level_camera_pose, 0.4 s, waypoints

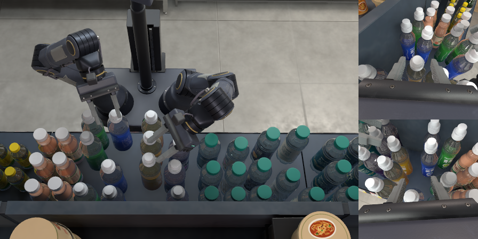R -195 1036 512, 24 74 -63, -93 1 -36, 52. L -51 1035 411, -73 60 -33, -41 0 91, 53. Base. Camera 2553, 1 90 44, 100 -1 0
R451759378524574437407501464052 L487759353427560467459500591053 B500500500

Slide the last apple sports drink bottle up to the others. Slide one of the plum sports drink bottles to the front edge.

R435759344531565431409500459052 L507759364430566473464500593053
